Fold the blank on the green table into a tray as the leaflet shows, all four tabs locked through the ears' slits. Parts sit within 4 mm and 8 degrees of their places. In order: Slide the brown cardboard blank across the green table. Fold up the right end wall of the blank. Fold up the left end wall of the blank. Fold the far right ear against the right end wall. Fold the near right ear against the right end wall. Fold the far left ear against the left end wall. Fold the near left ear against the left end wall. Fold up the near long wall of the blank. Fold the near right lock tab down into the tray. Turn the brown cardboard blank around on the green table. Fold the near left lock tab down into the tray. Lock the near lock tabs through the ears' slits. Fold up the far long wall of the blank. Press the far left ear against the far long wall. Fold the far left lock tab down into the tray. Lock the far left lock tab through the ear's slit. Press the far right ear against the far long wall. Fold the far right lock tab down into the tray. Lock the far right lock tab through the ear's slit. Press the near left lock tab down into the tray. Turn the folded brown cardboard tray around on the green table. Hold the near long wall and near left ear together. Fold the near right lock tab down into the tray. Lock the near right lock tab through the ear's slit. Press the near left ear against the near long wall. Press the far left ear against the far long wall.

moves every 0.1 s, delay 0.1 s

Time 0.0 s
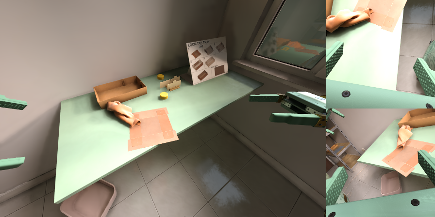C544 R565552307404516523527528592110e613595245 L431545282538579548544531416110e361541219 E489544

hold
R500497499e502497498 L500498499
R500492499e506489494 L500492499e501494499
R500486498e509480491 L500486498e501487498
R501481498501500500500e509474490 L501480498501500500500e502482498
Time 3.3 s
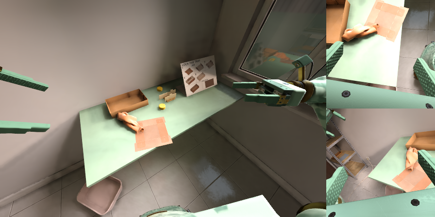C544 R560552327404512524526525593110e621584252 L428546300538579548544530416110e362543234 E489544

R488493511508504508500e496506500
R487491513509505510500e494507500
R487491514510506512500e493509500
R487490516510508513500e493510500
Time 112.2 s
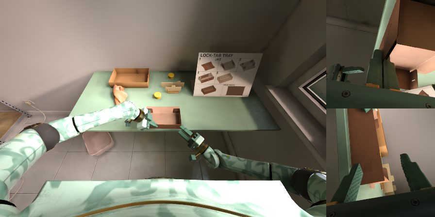C554 R521642319430500572500400500060e607595250 L489650323558582500502499600000e400584283 E500554

R492497510
R497499506
R499499503
R500498501
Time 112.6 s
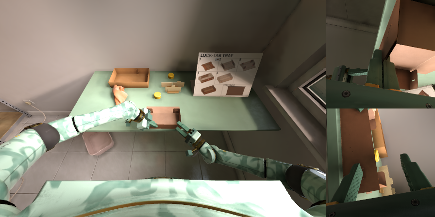C554 R519641323430500572500400500060e605596253 L489650323558582500502499600000e400584283 E500554

R500497500
R500497500
R500497500
hold
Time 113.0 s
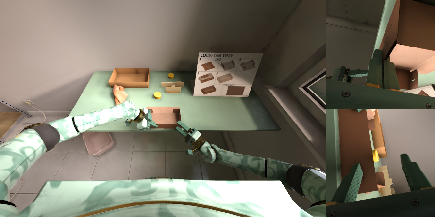C554 R518640323430500572500400500060e605596253 L489650323558582500501498600000e401584283 E500554

R500499499
R500501497
R500503496
R503504494
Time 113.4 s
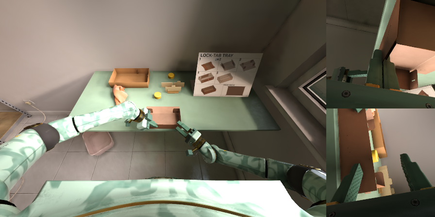C554 R519640323430500572500400500060e606596253 L489650323558582500502499600000e400584283 E500554

R506503492
R510503489
R512503486
R509502490
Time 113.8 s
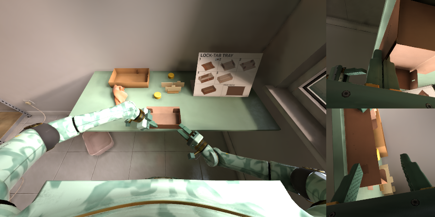C554 R522642319430500572500400500060e607595251 L489650323558582500502499600000e401584283 E500554

hold
hold
hold
hold
R493497507
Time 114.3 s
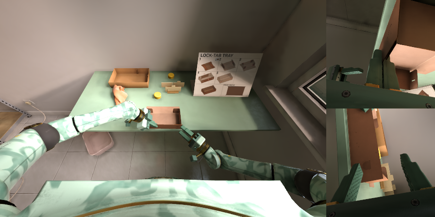C554 R523642317430500572500400500060e608594250 L489650323558582500502499600000e401584283 E500554

R487496513
R488496514
R492498510
R497500507
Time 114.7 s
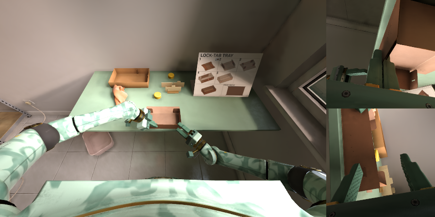C554 R519641322430500572500400500060e606596252 L489650323558582500502499600000e401584283 E500554

R499500505
R500498503
R500497501
R500496500
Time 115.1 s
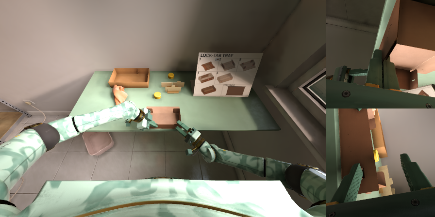C554 R518641324430500572500400500060e605596253 L489650323558582500502499600000e401584283 E500554

R500496499
hold
hold
R500501498
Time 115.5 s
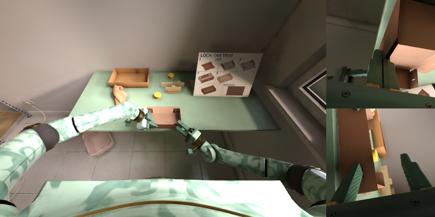C554 R518640324430500572500400501060e606596253 L489649323559581500502498600000e400584283 E500554

R500503496
R503504492
R506504489
R510503486
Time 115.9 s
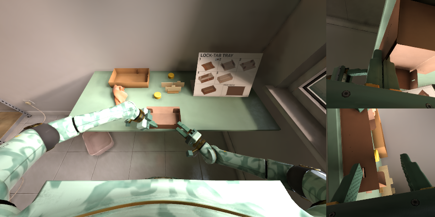C554 R519641322430500572500400500060e606596252 L489650323558581500502499600000e401584283 E500554

R512503486
R509502490
hold
hold
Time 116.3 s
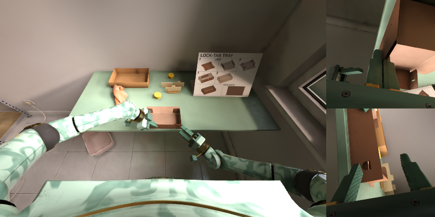C554 R523642317430500572500400500060e608594249 L489650323558582500502499600000e400584283 E500554

hold
hold
R505496499496504504500
R510492498492509508500
R512492496489511510500
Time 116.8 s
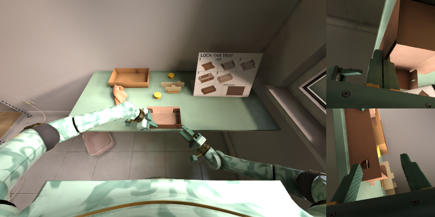C554 R525641317433500574504400504060e609594248 L489650323558582500502499600000e401584283 E500554

R512492496489511510497
R512492497489511510500
R512492497490511510500
R512492496490511510500
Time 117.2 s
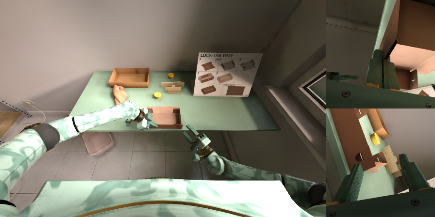C554 R530638316446505584521404519057e611594241 L489650323558582500502499600000e401584283 E500554

R512492496490511510500e504497488
R512492496490511510500
R512492497489511511500
R511492496489511510500
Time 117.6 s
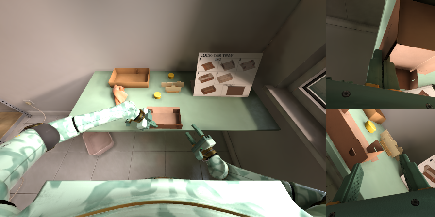C554 R535635314459511590538412528057e613593235 L489650323558582500502499600000e401584283 E500554

R510492497490511510497
R507494500490511509500
R504495502489511509496
R500496504488511508500
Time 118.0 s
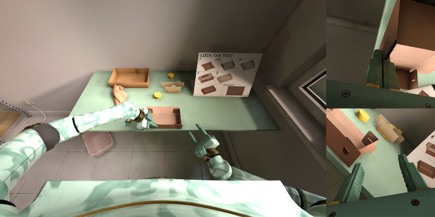C554 R539632314471521593555424534052e614592230 L489650323558582500502499600000e401584283 E500554

R497497506488512508500
R496498506488511508500
R495499505487511508495
R496498506487511508500
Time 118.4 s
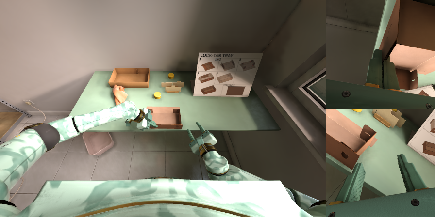C554 R538631316483535592569438536046e609596229 L489650323558582500502499600000e401584283 E500554

R496498505488511507500
R495498505488511507500
R495498505487511508496
R495498505487511508500
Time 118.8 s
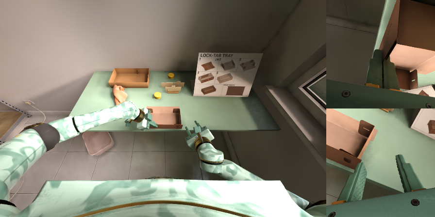C554 R536631318493551586581453534042e601602230 L489650323558582500502499600000e401584283 E500554

R496499505487511508497
R496499504488511507500
R495499504488511507500
R495498504487511508500
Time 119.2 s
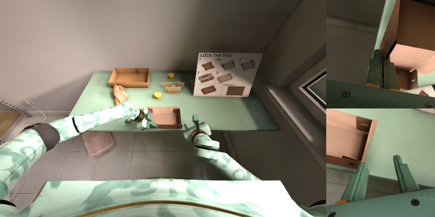C554 R534630320499565576591468528040e590608232 L489650323558582500502499600000e401584283 E500554

R495498504487511508495
R495498504487511507500e456511505
R494498504487511507500
R494498504488511508500
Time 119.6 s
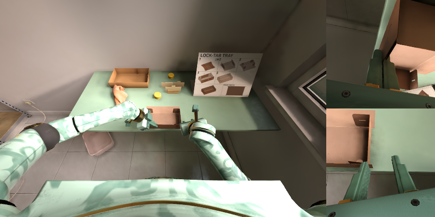C554 R532630322502578562597484517035e574613234 L489650323558582500502499600000e401584283 E500554

R494498504488512508496
R494498503488512507500
R494499502489511507500e463498512
R496499501493507504500e479498509
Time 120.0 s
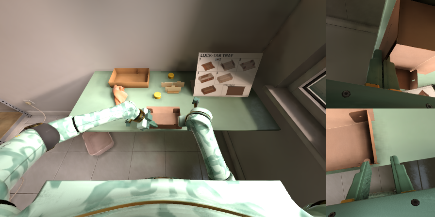C554 R529629324501588547600497502031e556614238 L489650323558582500502499600000e401584283 E500554

Re493499504
hold
R500499500500500500500
hold
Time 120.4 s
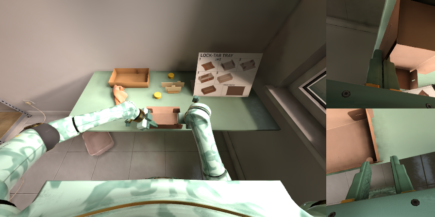C554 R528629324501590543600499498031e550614240 L489650323558582500502499600000e400584283 E500554

hold
Re509501503
Re517501507
R499500499499502501500e515500508
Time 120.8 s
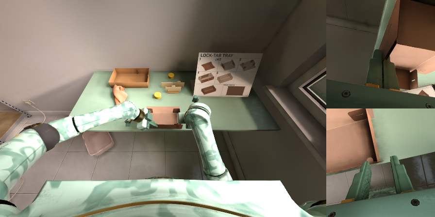C554 R528629324501590543600499498031e552614241 L489650323558582500502499600000e401584283 E500554

R496501499497507503500
R494501500495511504500
R495500500496508503500e490498506
R498500500e510500508
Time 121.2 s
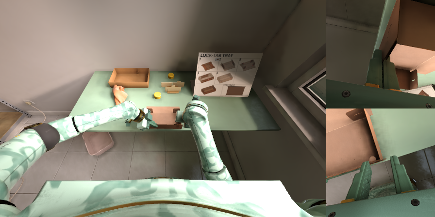C554 R527629324502592539599503488031e551614244 L489650323558582500502499600000e401584283 E500554

R500501500499503501497e512500508
R497501500497509503497
R493501500496512504500
Re496499504
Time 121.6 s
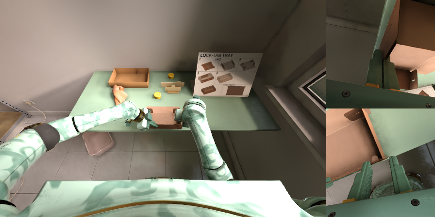C554 R525629324502593536598506479028e552613246 L488650323558582500502499600000e400584283 E500554

Re514500508
R500500499499504501500e511500507
R496501499497510504500
R493502499496511504500
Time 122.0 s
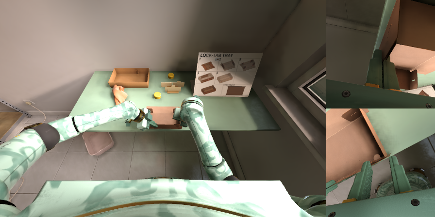C554 R524630324503594534595507471028e553613249 L488650323558582500502499600000e400584283 E500554

R496501500497507502500e498498505
R499500500e513499509
R499500500499504502500e507499507
R494502499497511504500
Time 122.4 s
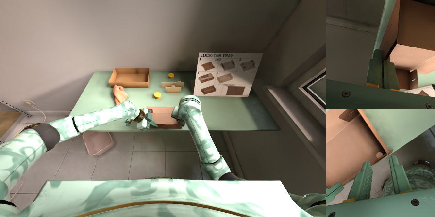C554 R523630324503595530592509461028e552612251 L488650323558582500502499600000e400584283 E500554

R493501499496511504500e492498505
Re515498513
R500499500e533496521
R500500500500500500500e539493524
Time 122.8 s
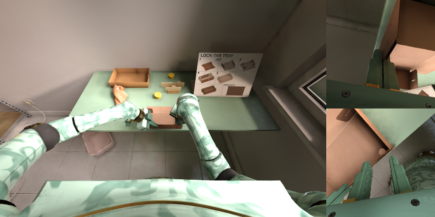C554 R521631324503596526586511451028e552611254 L489650323558582500502499600000e401584283 E500554

Re540489527
Re541484529
R500499499e539479531
R500499499e537474533
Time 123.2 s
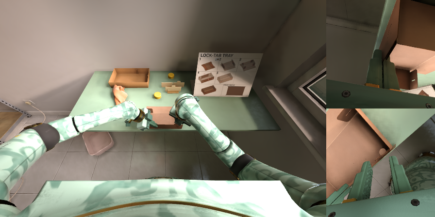C554 R521631324504596527586511451028e569607265 L489650323558582500502499600000e401584283 E500554

Re533471533
R498500499498503502500e522475526
R495501499496510504500
R492502499494515506500
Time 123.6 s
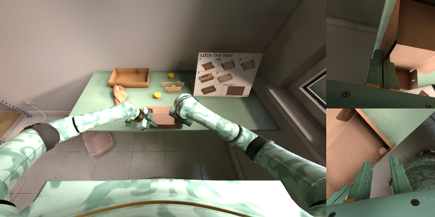C554 R521631324503597526584511447028e581597277 L489650323558582500502499600000e400584283 E500554

R490502499494516506500
R491502500494516505497
R491501500494517505500
R491501500495517506500
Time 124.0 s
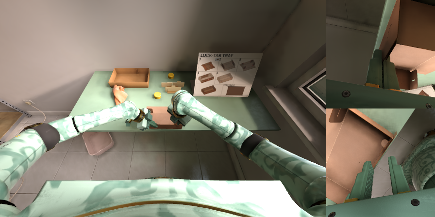C554 R517632324501599517568512428025e578596279 L489650323558582500502499600000e401584283 E500554

R490502500495517506500
R491502500495517505500
R490501500495516505500
R490501500495516505500
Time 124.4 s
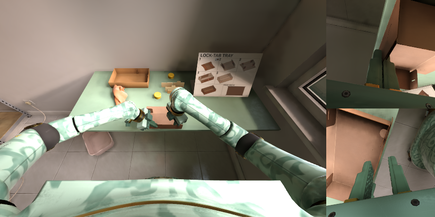C554 R513633324496599510546511412025e574597280 L489650323558582500502499600000e401584283 E500554

R491502500494516506500
R491502500495516506497
R490502500495517505497e492504497
R490503500495517505500e490505497
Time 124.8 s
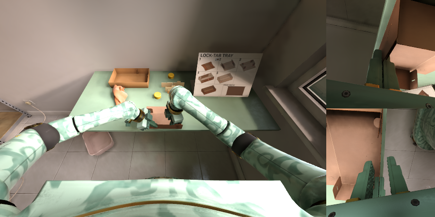C554 R509634324490599504523507403022e571597280 L489650323558582500502499600000e401584283 E500554

R489505500495516505500
R490515500496514502500
R490529500498509498500
R492535500500504496496
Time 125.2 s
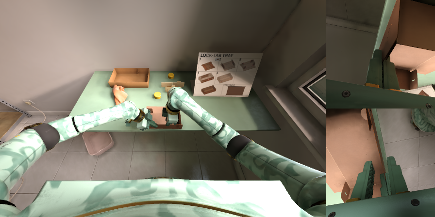C554 R504639325486599500501501400022e567599279 L489650323558582500502499600000e400584283 E500554

R494530499501501496500
R497519499501500497500
R499508500
hold
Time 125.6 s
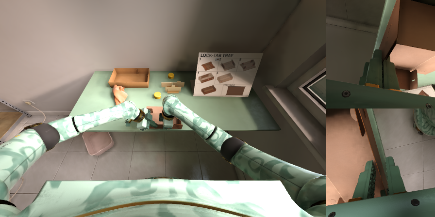C554 R502650325491600501499501400018e562601277 L489650323558582500502499600000e401584283 E500554

hold
R500499499500500500490
hold
hold
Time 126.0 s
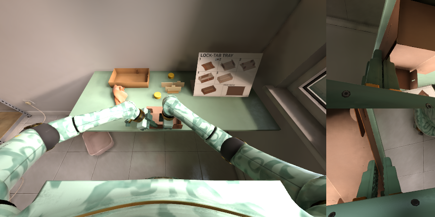C554 R502650325491600501499501400005e562601277 L489650323558582500502499600000e401584283 E500554

R500500500
R500500500500500500495
hold
hold
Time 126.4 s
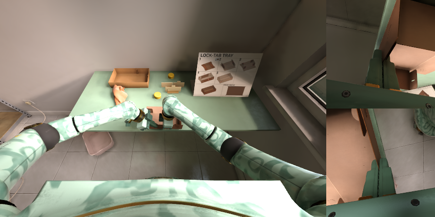C554 R502650325491600501499501400000e562601277 L489650323558582500502499600000e401584283 E500554

R500499499500500500500
hold
hold
R500500499
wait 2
L500500500500500500520
hold
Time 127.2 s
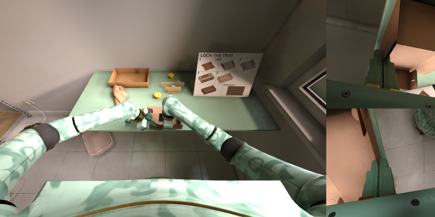C554 R502650325491600501499501400000e562601277 L489650323558582500502499600002e401584283 E500554

hold
hold
L500487499501500501508
L499465499501501501500
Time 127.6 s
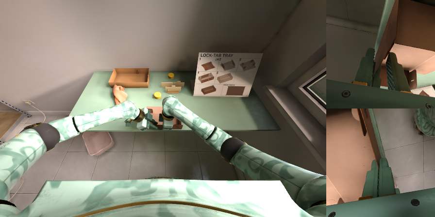C554 R502650324491600501499501400000e562601277 L489649323558582500502499600028e401584283 E500554

L497458500502505502503
L492468502505510505500
L490483503507514507500
L488493504508515508500
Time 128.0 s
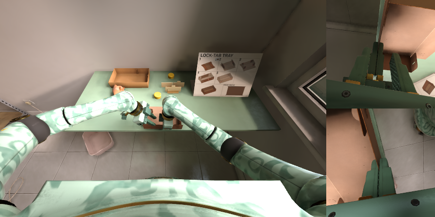C554 R502650325491600501499501400000e562601277 L486635324553585499512493599031e397577286 E500554

L488498504508515508500
L487498505508515508500
L488499504507515508503
L488499505507515508500
